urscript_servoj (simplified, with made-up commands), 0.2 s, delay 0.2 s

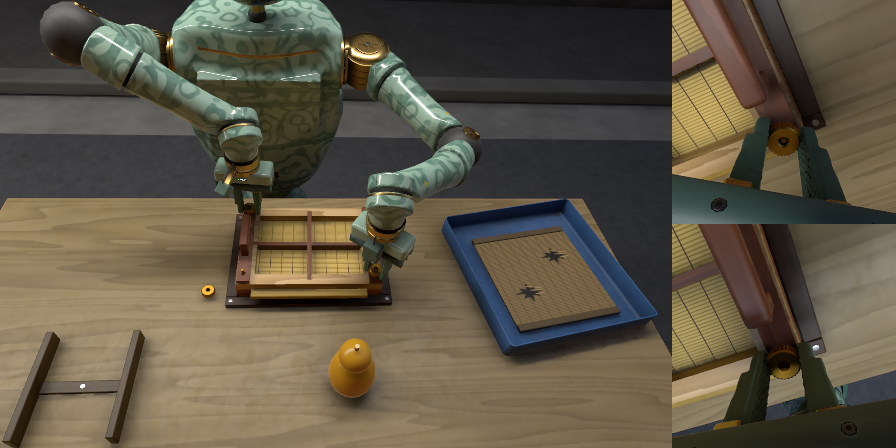R joints 136 8 -123 117 135 -64 112, 360 -23 77, 0 0 -100, -12 -99 0, 26. L joints 83 40 -64 92 129 -136 -119, 527 239 78, 0 1 -100, 60 80 1, 26. Torso joints 321. Base. Camera 1026 94 800, -65 7 -76, 5 100 5
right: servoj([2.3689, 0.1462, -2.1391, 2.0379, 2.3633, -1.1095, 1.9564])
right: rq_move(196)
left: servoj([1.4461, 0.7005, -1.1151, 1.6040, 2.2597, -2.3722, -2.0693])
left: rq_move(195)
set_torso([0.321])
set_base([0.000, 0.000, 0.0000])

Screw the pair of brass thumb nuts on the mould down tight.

right: servoj([2.3688, 0.1562, -2.1367, 2.0485, 2.3481, -1.0997, 1.9528])
right: rq_move(168)
left: servoj([1.4386, 0.7044, -1.1013, 1.5974, 2.2610, -2.3614, -2.0784])
left: rq_move(167)
set_base([0.000, 0.000, -0.0002])
